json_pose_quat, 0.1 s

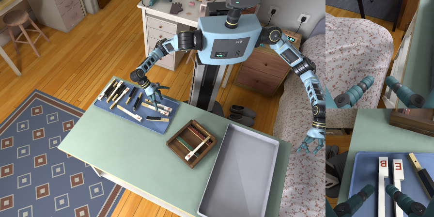R 223 -387 81, 35 62 -71, 88 -48 1, 112, tips 19 -88 119, 19 88 118, -19 17 131, -19 -17 131. L 662 367 125, 70 -15 -69, -20 -98 0, 112, tips 19 88 119, 19 -88 119, -19 -17 132, -19 17 131. Base. Camera 1061 -457 1254, -55 5 -83, 9 100 0
{"right": {"position": [0.223, -0.387, 0.081], "rotation": [0.192, -0.795, -0.471, -0.331], "gripper": 0.112, "thumb": [0.019, -0.088, 0.119], "index": [0.019, 0.088, 0.118], "middle": [-0.019, 0.017, 0.131], "ring": [-0.019, -0.017, 0.131]}, "left": {"position": [0.662, 0.367, 0.125], "rotation": [0.042, 0.916, -0.093, 0.388], "gripper": 0.112, "thumb": [0.019, 0.088, 0.119], "index": [0.019, -0.088, 0.119], "middle": [-0.019, -0.017, 0.132], "ring": [-0.019, 0.017, 0.131]}, "base": [0.000, 0.000, 0.000]}

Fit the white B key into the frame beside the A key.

{"right": {"position": [0.220, -0.388, 0.072], "rotation": [0.189, -0.797, -0.472, -0.324], "thumb": [0.019, -0.088, 0.118], "index": [0.019, 0.089, 0.118]}, "left": {"middle": [-0.019, -0.017, 0.131]}}
